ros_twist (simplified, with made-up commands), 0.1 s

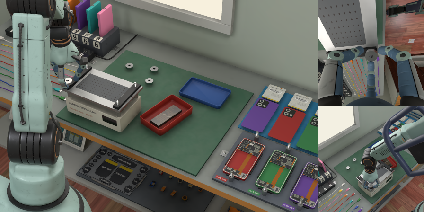R 310 188 144, 1 1 -100, -81 58 0, 37, tips 0 -27 147, 22 13 147, -23 14 147. Base. Camera -679 -787 1222, 63 40 -66, 52 -85 -2

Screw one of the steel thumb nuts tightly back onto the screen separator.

twist: {linear: {x: 0.000, y: 0.000, z: 0.000}, angular: {x: -0.04, y: 0.01, z: 1.67}}
gripper: {position: 0.037}
thumb: {thumb_x: 0.000, thumb_y: 0.000, thumb_z: 0.000}
index: {index_x: 0.000, index_y: 0.000, index_z: 0.000}
middle: {middle_x: 0.000, middle_y: 0.000, middle_z: 0.000}
cmd_vel: {linear: {x: 0.000, y: 0.000}, angular: {z: 0.00}}
